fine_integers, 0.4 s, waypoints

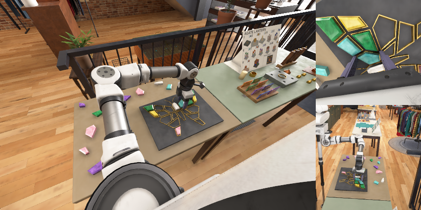R 622 -358 30, 0 0 -100, -99 16 0, 65. Base. Camera 241 -31 574, 59 -26 -76, -40 -92 0
62202,-35776,3011,20395,-23879,-43,6463,0,0,0

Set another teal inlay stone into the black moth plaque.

62629,-35799,4900,20705,-23612,-47,6460,0,0,1
